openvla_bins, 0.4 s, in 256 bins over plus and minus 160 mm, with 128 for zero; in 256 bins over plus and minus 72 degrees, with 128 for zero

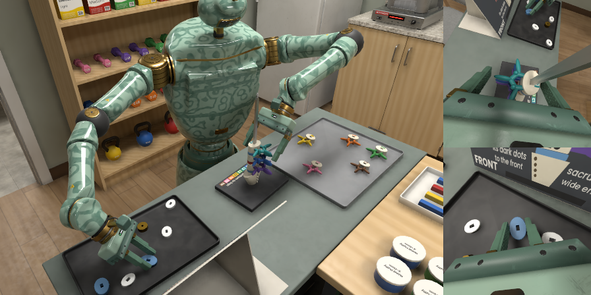R -192 289 856, 68 64 36, -11 57 -82, 33. L 118 7 1000, -47 88 3, -71 -40 58, 102. Base. Camera 1503, -1 -81 -58

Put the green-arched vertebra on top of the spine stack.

138 94 117 128 124 126 53 146 99 128 127 128 129 236 128 128 128
